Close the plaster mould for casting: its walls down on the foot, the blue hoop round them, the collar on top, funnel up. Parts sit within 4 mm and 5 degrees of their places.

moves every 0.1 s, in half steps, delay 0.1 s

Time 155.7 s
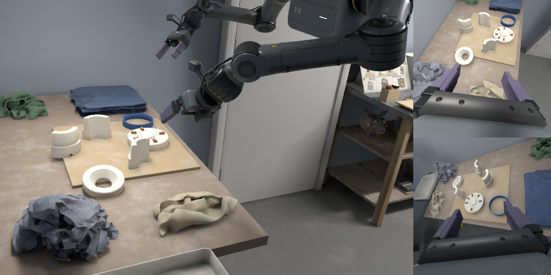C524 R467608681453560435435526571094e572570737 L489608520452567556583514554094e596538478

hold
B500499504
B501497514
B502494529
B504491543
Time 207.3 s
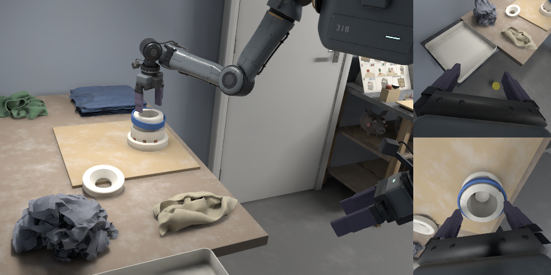C524 R454641624500600500558500582093e529596589 L569608415430567525546514588094e682538431

R460518529
R482530514
R496532501
R500526500
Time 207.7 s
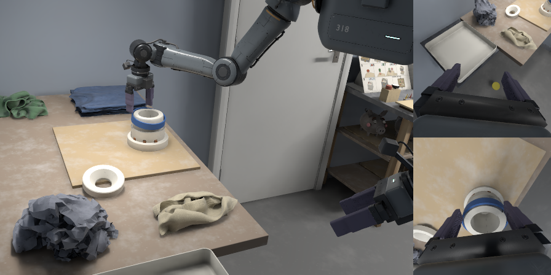C524 R449647628500600500558500581093e527594599 L569608415431567525546514588094e682538431

R500522500
R504528499
R506532497
R511532495
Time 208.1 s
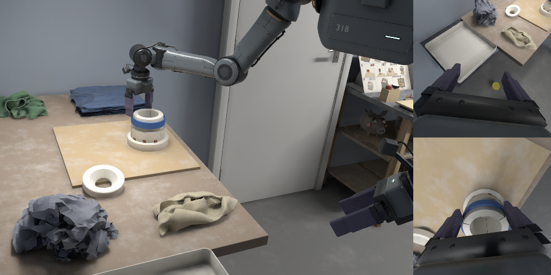C524 R448650628499600500558500581093e528594601 L569608415430567525546514588094e682538431

R513534494
R517538492
R519540490
R523538491
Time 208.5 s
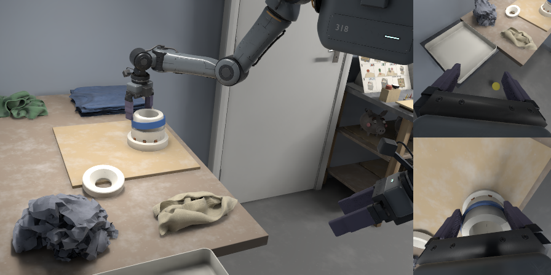C524 R448653628498600501558500581093e530594603 L568608415430567525546514588094e682538431

R524540489
R524540489499498496500
hold
hold
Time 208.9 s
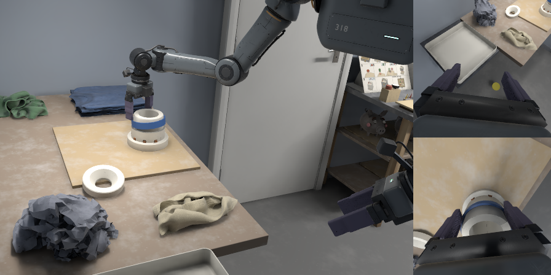C524 R448653628499600500558500581093e530594602 L568608415430567525545514588094e682538431

R515518492
R507496495
R502466498
R498440500
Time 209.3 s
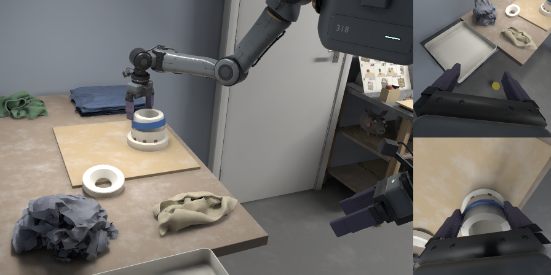C524 R449650628500600500558500582093e528594600 L569608415431567525546514588094e682539431

R505444493
R525466481
R546484468
R558496459
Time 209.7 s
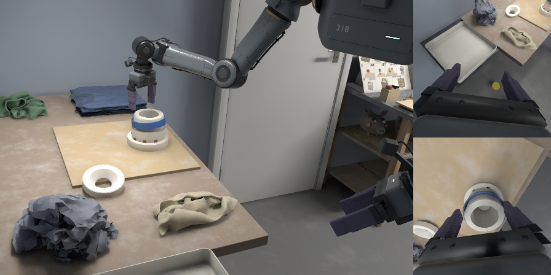C524 R454641624500600500558500582093e528595589 L569608415430567525546514588094e682538431

R562502456
R558506459
R544518469
R527528481
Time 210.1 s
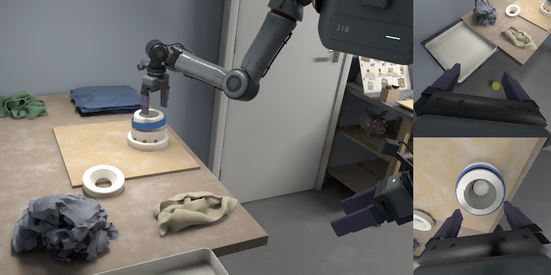C524 R466643615500600500558500582093e538599577 L569608415431567525546514588094e682538431

R513534492
R504536497
R502532500
R500528500
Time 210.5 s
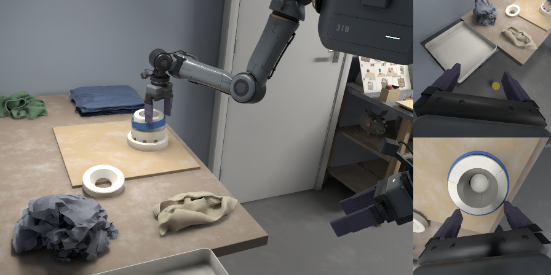C524 R468650614500600500557500582093e542601580 L569608415431567525546514588094e682538431

R500524500
R502526498
R504528499
R506528499
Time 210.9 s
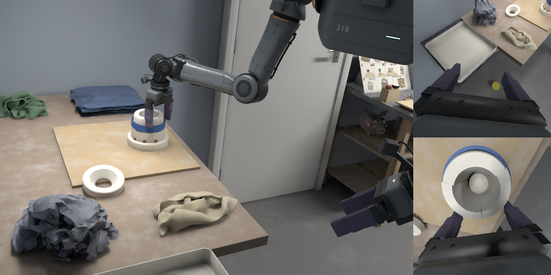C524 R468653614500600501557499582093e544602583 L569608415430567525546514588094e682538431

R506526499
hold
R508524497
hold
R506520497
R504502499
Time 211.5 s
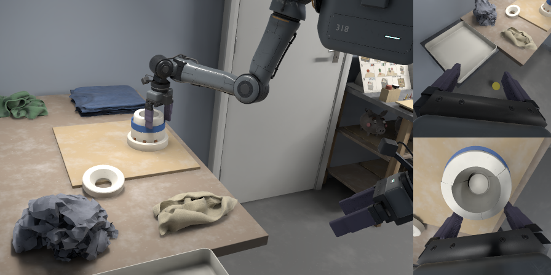C524 R468654614499600501558500582093e545602583 L569608415430567525546514588094e682539431

R500478500
R496448501
R487434504
R474450517
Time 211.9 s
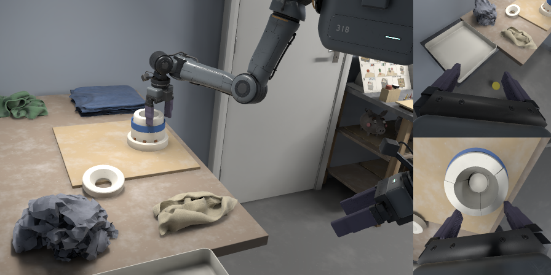C524 R467646614500600500557500582093e539600577 L569608415430567525546514588094e682538431

R460474531
R440488545
R429498549
R438508544
